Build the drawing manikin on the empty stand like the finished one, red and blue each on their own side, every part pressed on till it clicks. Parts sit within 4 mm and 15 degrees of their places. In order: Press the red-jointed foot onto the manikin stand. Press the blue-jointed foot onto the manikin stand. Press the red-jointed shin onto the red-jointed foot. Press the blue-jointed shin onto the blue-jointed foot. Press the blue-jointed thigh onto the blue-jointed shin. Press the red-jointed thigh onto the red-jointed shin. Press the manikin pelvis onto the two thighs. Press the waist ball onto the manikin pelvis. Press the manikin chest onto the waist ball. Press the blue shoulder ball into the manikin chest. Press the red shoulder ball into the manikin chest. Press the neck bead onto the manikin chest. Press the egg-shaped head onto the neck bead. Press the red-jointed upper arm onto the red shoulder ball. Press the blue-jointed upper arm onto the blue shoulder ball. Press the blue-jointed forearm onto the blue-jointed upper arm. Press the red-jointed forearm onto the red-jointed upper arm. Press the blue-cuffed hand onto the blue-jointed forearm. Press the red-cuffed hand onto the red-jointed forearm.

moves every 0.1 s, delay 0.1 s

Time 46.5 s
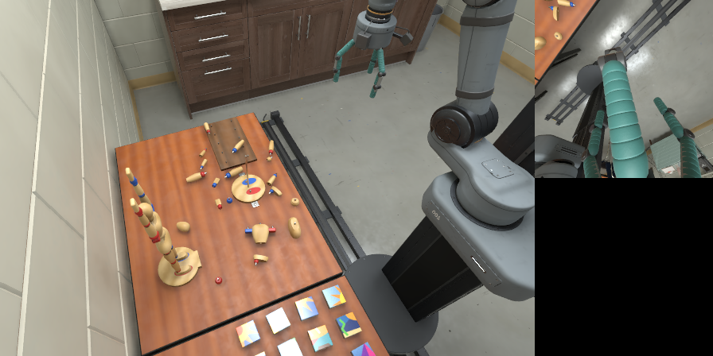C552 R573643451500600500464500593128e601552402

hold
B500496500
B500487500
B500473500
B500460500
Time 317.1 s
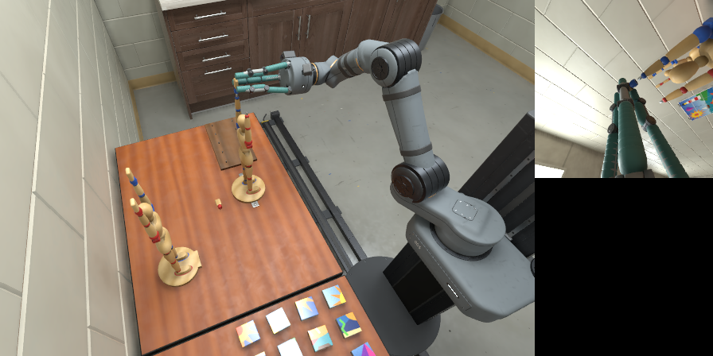C552 R483623424408487464488599495022e574599408

R500503500
R500502500
R500502500
R500502500
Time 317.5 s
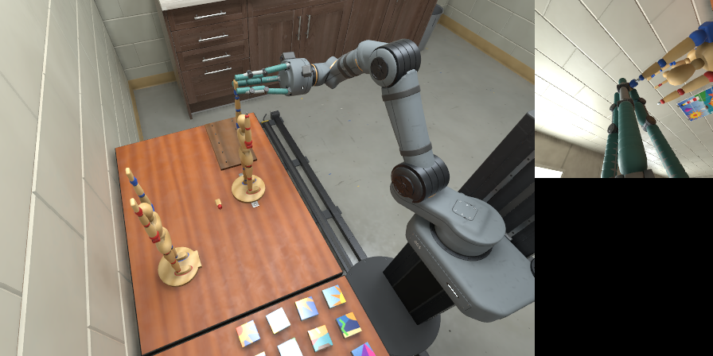C552 R483625424408487464488599496022e574599408

hold
hold
hold
R500502500
R500504500
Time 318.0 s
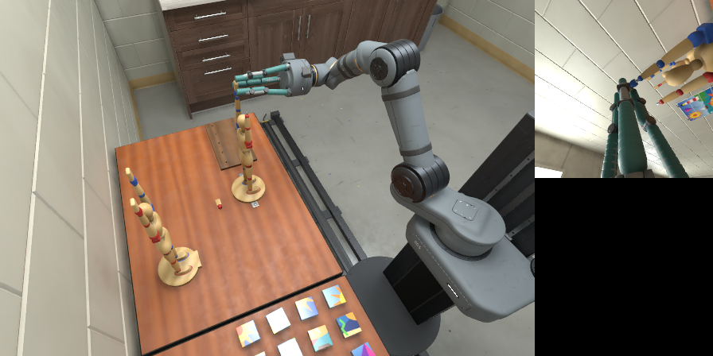C552 R483625424408487464488599496022e574600408

R500505500
R500505500
R500504500500500499500
R500506500
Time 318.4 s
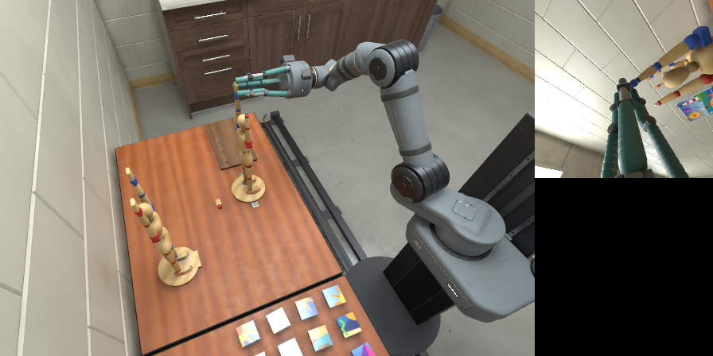C552 R483626424408487464488599495022e573600409

R499508499501500497500
R499510499
R499511499501499496500
R499512499
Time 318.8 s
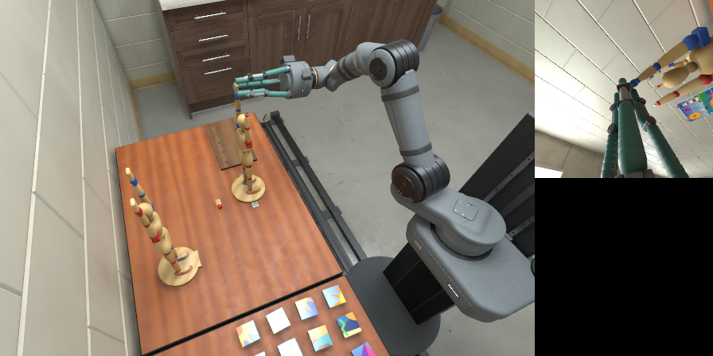C552 R483627424407487465488599495022e573600409

R499513499
hold
hold
R498508498501499496500
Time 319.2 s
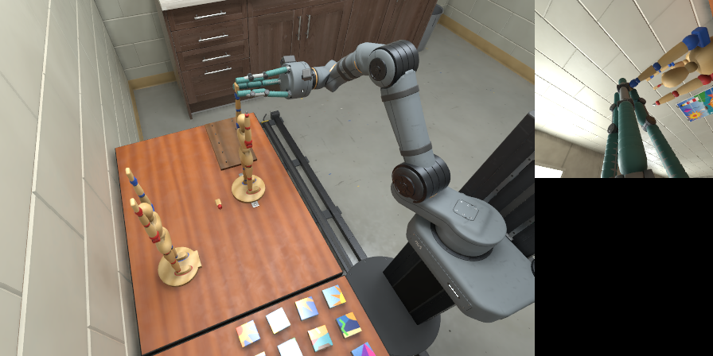C552 R483627424407487464488599495022e573601409

R499504498500499498500
R499501499
R500499500500500499500
hold
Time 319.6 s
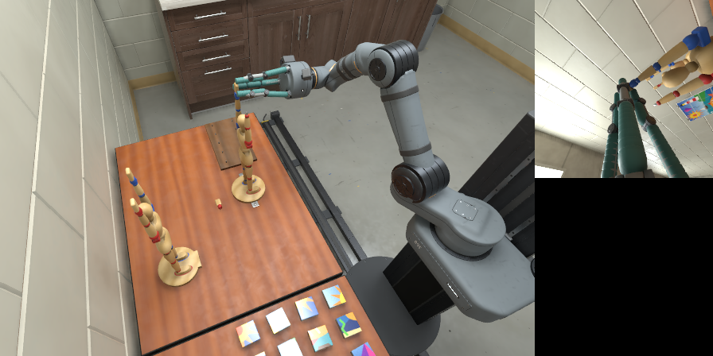C552 R483627424408488464489599495022e573600409

hold
R500499500
hold
hold
R500499500500500501514
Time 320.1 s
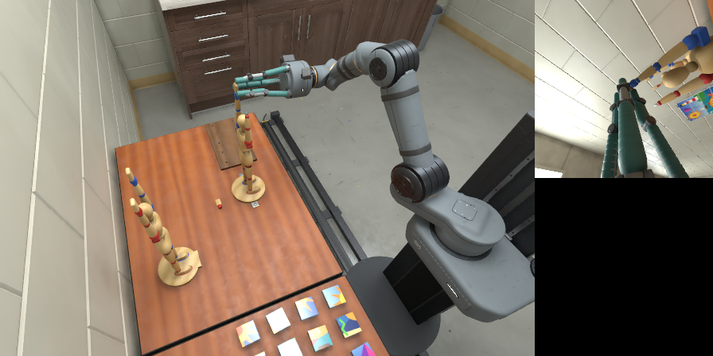C552 R483626424407488464489599495022e573600408

hold
hold
hold
hold
